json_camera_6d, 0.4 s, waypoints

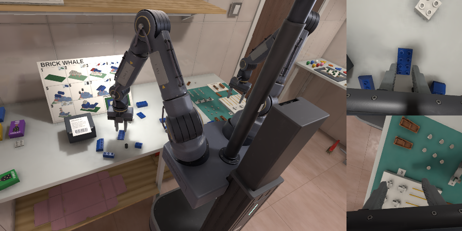R 365 -100 1191, -13 76 64, -80 -46 38, 66. L -255 64 980, -14 76 63, 99 7 13, 29. Base. Camera 1551, 13 -76 -63
{"right": {"position": [0.365, -0.100, 1.191], "rotation": [-0.582, 0.460, -0.671, -0.803, -0.458, 0.382], "gripper": 0.066}, "left": {"position": [-0.255, 0.064, 0.980], "rotation": [-0.056, -0.645, 0.762, 0.989, 0.068, 0.130], "gripper": 0.029}, "base": [0.000, 0.000, 0.000]}

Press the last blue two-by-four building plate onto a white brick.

{"right": {"position": [0.365, -0.100, 1.191], "rotation": [-0.582, 0.460, -0.671, -0.803, -0.457, 0.383], "gripper": 0.066}, "left": {"position": [-0.259, 0.087, 0.999], "rotation": [-0.056, -0.646, 0.762, 0.989, 0.068, 0.130], "gripper": 0.029}, "base": [0.000, 0.000, 0.000]}
